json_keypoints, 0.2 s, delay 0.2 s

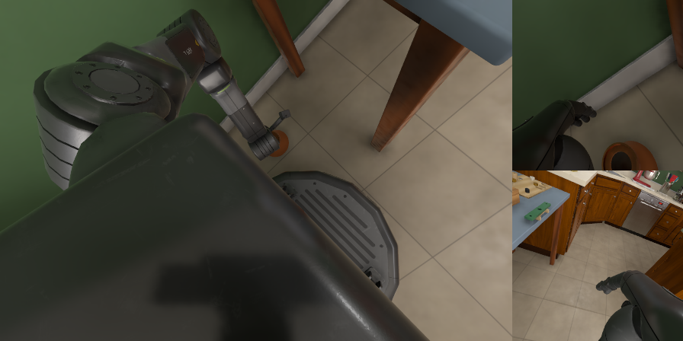R 449 -235 931, 7 25 -97, 96 -26 1, 96, tips 15 -12 123, 23 103 125, 7 106 126, -10 40 66, -22 39 60. L 189 391 167, 0 0 -100, 3 -100 0, 96, tips 15 16 121, 22 -109 122, 4 -110 124, -12 -110 120, -28 -107 100. Base. Head 49 66. Camera 261 45 987, -22 31 -93, 65 -66 -37
{"right": {"points": [439.6, -264.9, 1046.5, 392.6, -219.6, 930.3, 504.5, -250.2, 931.0], "thumb": [14.6, -12.2, 122.9], "index": [23.4, 102.7, 125.3], "middle": [6.6, 106.5, 125.6], "ring": [-9.8, 40.0, 66.1], "little": [-21.6, 38.9, 59.8]}, "left": {"points": [188.9, 391.1, 286.7, 190.8, 333.1, 166.7, 186.8, 449.0, 166.6], "thumb": [14.6, 15.6, 121.1], "index": [21.5, -108.8, 122.4], "middle": [4.3, -109.8, 123.7], "ring": [-12.3, -109.9, 120.4], "little": [-28.3, -106.8, 100.1]}, "base": [0.0, 0.0, 0.000], "head": [0.851, 1.151]}

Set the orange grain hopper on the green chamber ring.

{"right": {"points": [441.2, -265.0, 1045.4, 393.6, -219.6, 929.4, 505.5, -250.2, 929.6], "thumb": [14.7, -12.2, 123.3], "index": [23.7, 105.5, 124.2], "middle": [6.6, 106.6, 125.6], "ring": [-9.9, 40.0, 66.3], "little": [-21.3, 38.9, 59.4]}, "left": {"points": [184.2, 390.5, 271.3, 189.3, 332.7, 151.3, 178.2, 448.1, 151.2], "thumb": [14.7, 14.6, 122.3], "index": [21.5, -107.8, 123.4], "middle": [4.3, -107.8, 123.7], "ring": [-12.3, -108.9, 120.4], "little": [-28.2, -106.8, 101.1]}, "base": [0.1, 0.0, 0.000], "head": [0.849, 1.150]}
